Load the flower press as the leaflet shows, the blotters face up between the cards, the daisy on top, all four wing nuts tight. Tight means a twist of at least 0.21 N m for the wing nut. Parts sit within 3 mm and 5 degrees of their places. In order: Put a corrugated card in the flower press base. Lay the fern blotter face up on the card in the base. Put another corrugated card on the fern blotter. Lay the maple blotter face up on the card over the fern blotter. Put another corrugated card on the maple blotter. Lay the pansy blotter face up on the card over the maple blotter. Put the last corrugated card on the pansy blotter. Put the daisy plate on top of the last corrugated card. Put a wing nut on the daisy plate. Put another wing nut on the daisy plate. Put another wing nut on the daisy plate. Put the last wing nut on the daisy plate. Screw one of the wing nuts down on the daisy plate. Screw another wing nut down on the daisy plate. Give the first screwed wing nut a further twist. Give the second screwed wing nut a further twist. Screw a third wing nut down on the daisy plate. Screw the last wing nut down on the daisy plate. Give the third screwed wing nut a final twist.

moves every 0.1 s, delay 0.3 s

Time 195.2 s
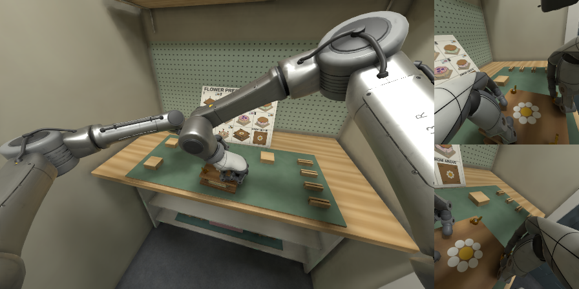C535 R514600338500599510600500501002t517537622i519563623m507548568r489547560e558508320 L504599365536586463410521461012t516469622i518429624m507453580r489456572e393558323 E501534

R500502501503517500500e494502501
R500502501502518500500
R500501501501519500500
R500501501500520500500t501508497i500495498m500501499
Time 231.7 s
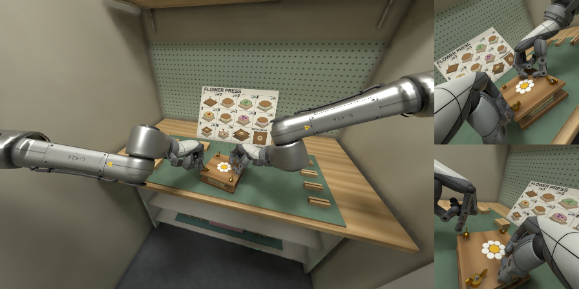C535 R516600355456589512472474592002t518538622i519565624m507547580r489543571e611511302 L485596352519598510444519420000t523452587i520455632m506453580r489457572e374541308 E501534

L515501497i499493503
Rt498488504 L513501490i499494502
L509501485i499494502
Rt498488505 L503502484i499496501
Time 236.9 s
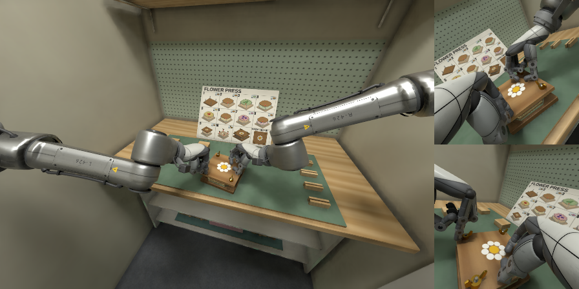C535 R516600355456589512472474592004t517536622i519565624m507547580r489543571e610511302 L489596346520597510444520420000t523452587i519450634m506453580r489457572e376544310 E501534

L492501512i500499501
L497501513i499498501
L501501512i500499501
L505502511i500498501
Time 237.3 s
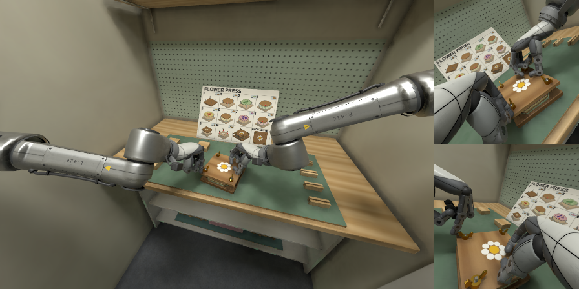C535 R516600355457589512472474592004t517536622i519565624m507547580r489543571e611511302 L484596349520597510444520420000t523452587i519452633m506453580r489457572e373542307 E501534

L508502509
L510501506
L507501503
hold
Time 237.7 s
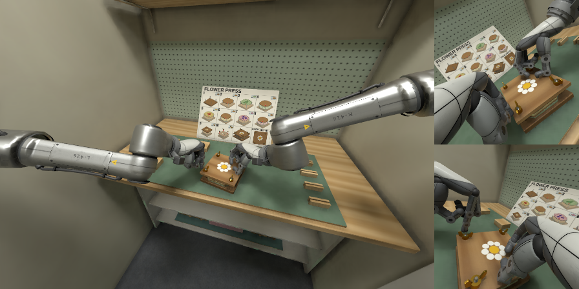C535 R516600355457589512472474592004t517536622i519565624m507547580r489543571e610511302 L486597354520598510444519420000t523452587i519449634m506453580r489457572e375542309 E501534

hold
hold
L507500500
L513500499
Rt497484505 L514500495
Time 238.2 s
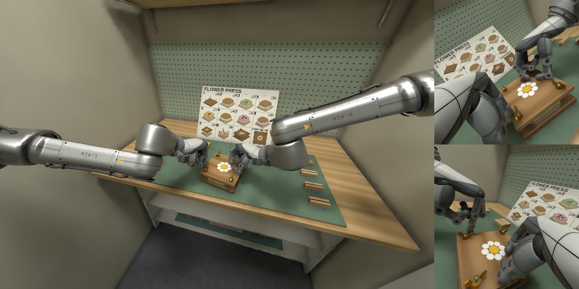C535 R516600355457589512472474592004t517536622i519565624m507547580r489543571e610511302 L488597355520598510444520420000t523452587i519449634m506453580r489457572e377543310 E501534

L511501489501500500500
L506501485i499500500
L500501484
L494501486
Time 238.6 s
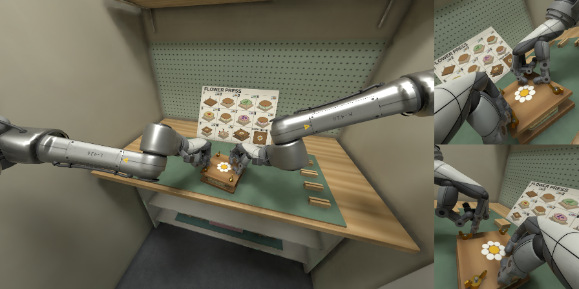C535 R516600355457589512472474592004t517536622i519565624m507547580r489543571e610511302 L492596353520598510444520420000t523452587i519448635m506453580r489457572e380544313 E501534

L490501489e491496491
L486502494i501505499e488493488
L484502500i501506498e488496487
L485502507
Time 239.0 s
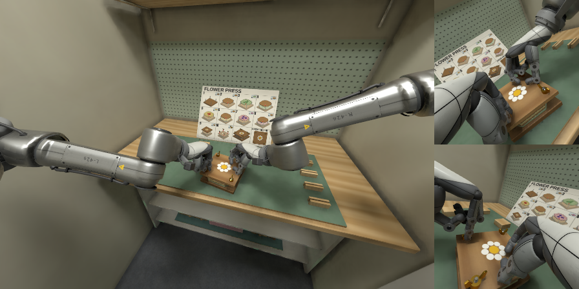C535 R516600355456589512472474592004t517536622i519565624m507547580r489543571e610511302 L491596347520597511444521420000t523452587i518445636m506453580r489457572e378544311 E501534

L488501512i500503499
L494501516
L500501516
L507501513i499497501
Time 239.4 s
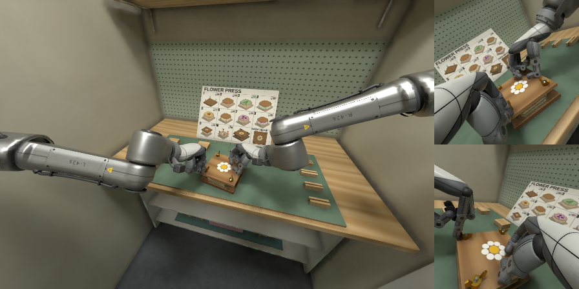C535 R516600355456589512472474592004t517536622i519565624m507547580r489543571e610511302 L485596348520597511444520420000t523452587i519452633m506453580r489457572e373543307 E501534

L511501510
L509501505
Li498493503
L503501500i498491504
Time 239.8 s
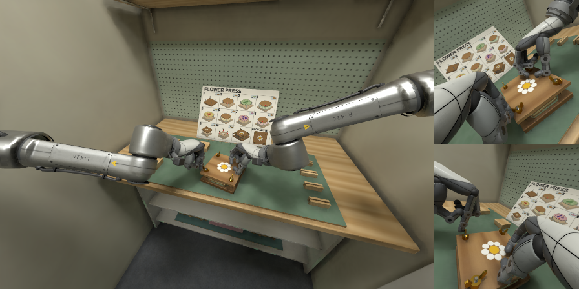C535 R516600355457589512472474592004t517536622i519565624m507547580r489543571e611511302 L486596354520597511444520420000t522453587i520457631m506453580r489457572e376543309 E501534

Li498490504
Li498490504
Li498489504
Li498488504
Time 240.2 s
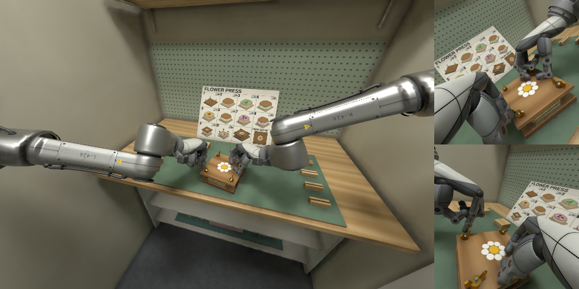C535 R516600355457589512472474592004t517536622i519565624m507547580r489543571e611511302 L487596355520597511444520420000t522453587i520456632m506453580r489457572e377543310 E501534

Rt497485505 Li497487504
Li497486504
Li497487504
Li498487503
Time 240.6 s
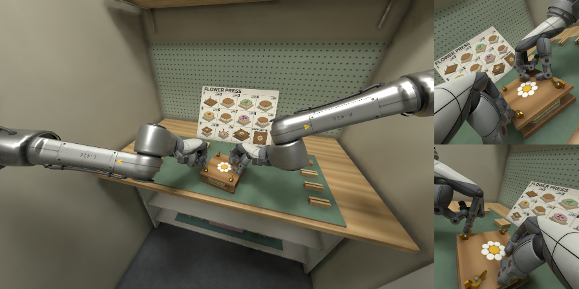C535 R516600355457589512472474592004t517536622i519565624m507547580r489543571e611511302 L487596355520597511444520420000t522453587i519454633m506453580r489457572e377543310 E501534

L501501500
L498499498i497487503
L495496496499500500500i498488503
L496490496499498501500i498490502
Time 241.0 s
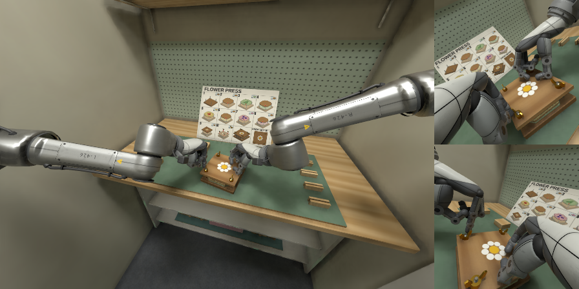C535 R516600355457589512472474592004t517536622i519565624m507547580r489543571e611511302 L487596355520597511444520420000t522452587i519449634m506453580r489457572e376543310 E501534

L499486497498493502500i500502500
L504491500496484504500i501507498e519483513
L508498501494477506500i501507498e531483523
L509502499493473507500e539484527
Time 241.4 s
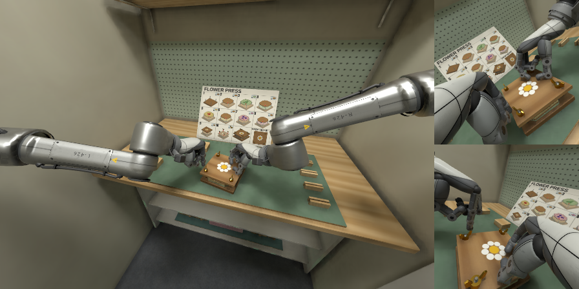C535 R516600355457589512472474592004t517536622i519565624m507547580r489543571e611511302 L485593353519598510446519418000t523452587i517440637m506453580r489457572e376539309 E501534

L508504497493472507500e543485526
L507504496494473507500e544485523
L506504496495476506500e539485518
L504503497496484504500e527489511
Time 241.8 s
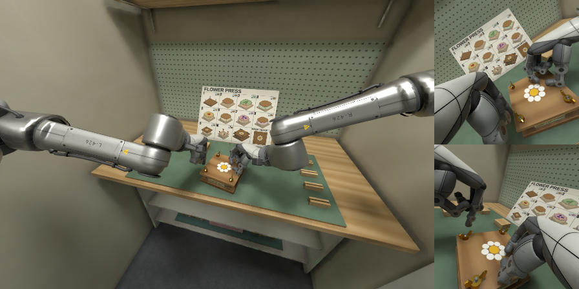C535 R516600355457589512472474592004t517536622i519565624m507547580r489543571e610511302 L488592353509599506476508403000t523452587i518448635m506453580r489457572e391533318 E501534

L502502498498492503500e514495506
hold
hold
hold
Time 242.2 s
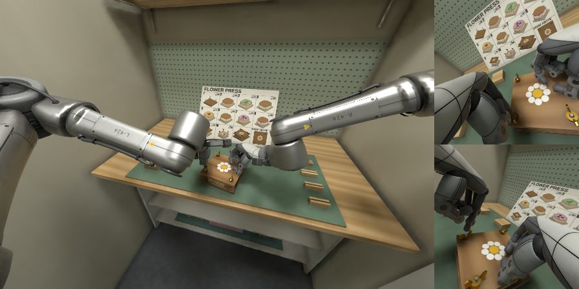C535 R516600355456589512472474592004t517536622i519565624m507547580r489543571e610511302 L489593351501600500505500400000t523452587i518448635m506453580r489457572e402529323 E501534

hold
hold
hold
L501501500
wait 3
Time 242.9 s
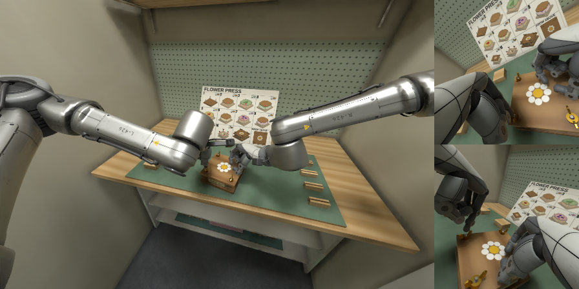C535 R516600355456589512472474592004t517536622i519565624m507547580r489543571e610511302 L489593351500600500506500400000t523452587i518448635m506453580r489457572e402529323 E501534

Lt500500503i500496501
Lt498501519i498480504
Lt493519541i497460504
Lt488549543i498449499
Lt488555526i498452499
L499502504500499500500t494536507i499456498
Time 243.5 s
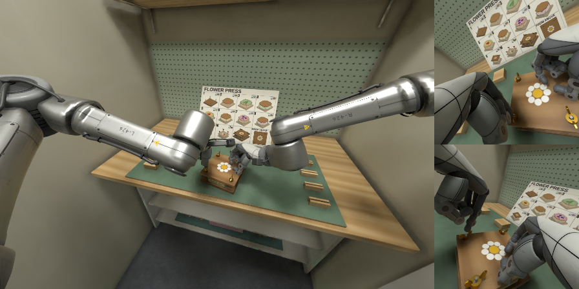C535 R516600355456589512472474592004t517536622i519565624m507547580r489543571e610511302 L490593351500600500506500400000t521452598i518441636m506453580r489457572e403528323 E501534

Rt497483506 Lt498515498i500457494
Lt499506499i499449491
Rt497481506 Li500451489
Li500455487
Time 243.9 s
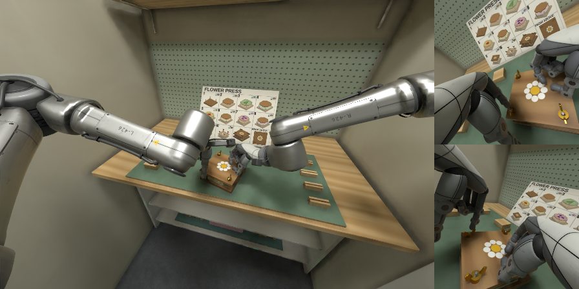C535 R515600356456589512472474592002t518538622i519565624m507547580r489543571e610512303 L490593350500600499506499400050t509505634i517425638m506453580r489457572e403528324 E501534

Rt496477506 Li499462486
Rt496475505 Li499496498
Rt495474505 Li499515507
Rt495473505 Li499519509
